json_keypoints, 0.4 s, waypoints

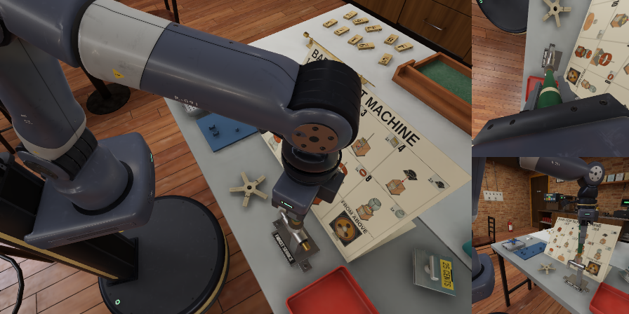R 499 -238 234, 1 1 -100, 72 70 2, 32. Base. Camera 400 -405 646, 3 57 -82, 97 -20 -11
{"arm": {"points": [497.1, -239.1, 354.4, 480.0, -256.2, 234.0, 517.4, -219.7, 234.9]}, "base": [0.0, 0.0, 0.000]}

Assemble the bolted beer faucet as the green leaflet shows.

{"arm": {"points": [498.1, -239.3, 354.1, 492.6, -245.5, 233.9, 505.8, -230.4, 234.2]}, "base": [0.1, -0.1, 0.000]}
